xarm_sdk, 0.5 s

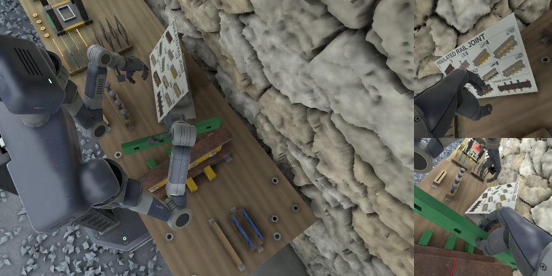R 369 -70 269, 1 0 -100, 25 97 0, 14, tips 16 32 124, 25 61 125, 6 61 125, -10 43 56, -22 41 51. L 382 252 223, 0 0 -100, -100 0 0, 32, tips 15 -23 124, 23 -70 125, 7 -71 125, -10 -40 66, -21 -39 59. Base. Camera 170 -494 1286, 27 30 -91, 83 -55 7
right.set_servo_cartesian([368.7, -70.4, 269.3, -179.9, 0.5, 165.4])
right.set_gripper_position(126)
right.move_thumb(15.8, 32.0, 124.2)
right.move_index(24.9, 61.0, 125.4)
right.move_middle(5.8, 61.4, 125.5)
right.move_ring(-10.3, 43.0, 55.7)
right.move_little(-21.8, 41.3, 50.8)
left.set_servo_cartesian([382.3, 252.1, 223.1, -180.0, -0.2, -90.1])
left.set_gripper_position(285)
left.move_thumb(15.2, -23.1, 124.4)
left.move_index(23.4, -69.7, 124.9)
left.move_middle(6.6, -70.7, 125.5)
left.move_ring(-9.7, -40.5, 65.8)
left.move_little(-20.9, -39.4, 59.4)
base.move(0.0, 0.0, 0.0)

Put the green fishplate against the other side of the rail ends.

right.set_servo_cartesian([354.4, -65.4, 166.2, -179.8, 0.1, 178.1])
right.set_gripper_position(0)
right.move_thumb(19.4, 61.0, 112.1)
right.move_index(21.6, 45.5, 119.5)
right.move_middle(5.3, 46.8, 118.4)
right.move_ring(-10.6, 43.4, 55.5)
right.move_little(-21.4, 41.3, 50.8)
left.set_servo_cartesian([382.1, 252.1, 223.1, -180.0, -0.2, -90.1])
left.set_gripper_position(288)
left.move_thumb(14.5, -22.4, 124.4)
left.move_index(23.4, -69.8, 124.9)
left.move_middle(7.3, -70.8, 125.4)
left.move_little(-21.5, -39.5, 59.0)
base.move(-0.1, 0.0, 0.0)
